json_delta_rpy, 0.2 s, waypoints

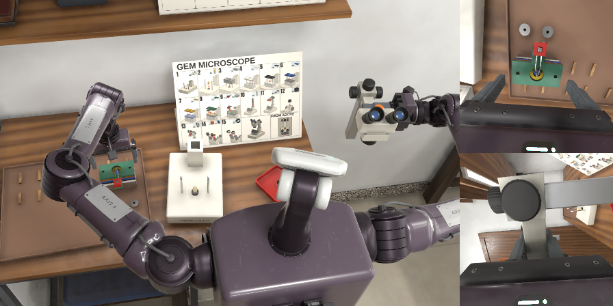R 483 -348 346, 15 99 0, 0 0 -100, 30. L 572 352 129, 0 -1 -100, -4 100 -1, 110. Base. Camera -357 224 1404, 58 -14 -81, -17 -98 4

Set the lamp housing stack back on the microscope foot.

{"right": {"position": {"x": -0.6, "y": 0.6, "z": 3.3}, "rotation": {"roll": 0.1, "pitch": 0.1, "yaw": 0.0}, "grip": 0.00}, "left": {"position": {"x": -0.7, "y": 1.2, "z": -22.4}, "rotation": {"roll": 0.4, "pitch": -0.3, "yaw": -0.5}}, "base": {"forward": 0.0, "left": 0.2, "turn_left": 0.0}}
